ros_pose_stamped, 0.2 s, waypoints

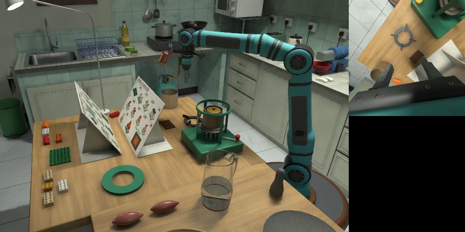R 251 -631 283, 1 1 -100, 83 56 1, 74. Base. Camera 1370 300 811, -65 -60 -47, -68 74 1
pose: {position: {x: 0.2508, y: -0.6306, z: 0.2831}, orientation: {x: 0.471, y: 0.882, z: 0.004, w: 0.002}}
gripper: {position: 0.0741}
base: {forward: 0.0000, left: 0.0000, turn_left: 0.000}

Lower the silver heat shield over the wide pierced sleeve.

pose: {position: {x: 0.2169, y: -0.7075, z: 0.2615}, orientation: {x: 0.471, y: 0.882, z: 0.000, w: 0.000}}
